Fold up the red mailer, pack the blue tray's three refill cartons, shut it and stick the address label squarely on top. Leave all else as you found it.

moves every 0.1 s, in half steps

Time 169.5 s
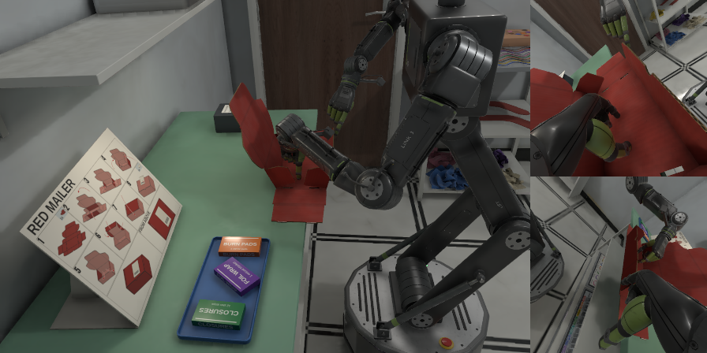C532 R551664590477597505465497406072t515487623i515606624m506544574r490540566l478539560e618580655 L511667529499600500492500400031t515485624i515421625m506456575r490460566l479461560e552636448

R455496478511502491500e493602482 Li499497500
R453498485501500492500e484584482 Lt501502501
R454500489491500492500
R454502489486500493500 Li500497500
R457500484488500495500 Lt502502500
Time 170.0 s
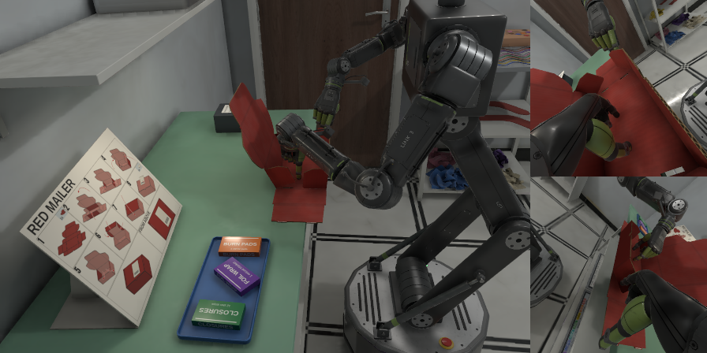C532 R540664587485599501465495406071t515487623i516605624m506544574r490540566l478539560e614601651 L511667529499600500492500400033t515485625i514419625m506456575r490460566l479461560e552636449

R462496474491500492500
R466494466491500489500
R472494461492500488500i499502499 Li501500500
R481496459494498487500
R489498457496498485500 Lt501500500
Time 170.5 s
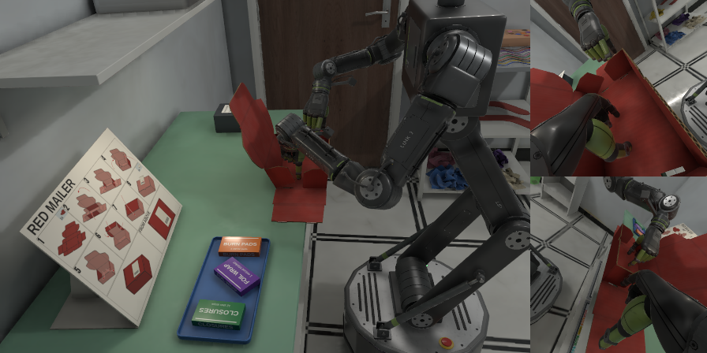C532 R532664577496600494465493406071t515487623i515604624m506544574r490540566l478539560e603614644 L511668529499600500492500400033t515486624i515419625m506456575r490460566l479461560e552636449

R497500453494500484500i499504498 Lt500495500i500506500m500500499r500500499l500500499
R505500454496500485500 Lt501490499i501510499m500500497r500500497l500500497
R511502457494500487500 Lt501488499i501512499
R519504460495500488500 Lt501490499m500500497r500500497l501500497
R527506464496498493500i501500500 Lt500494500i500502500m500500497r500500497
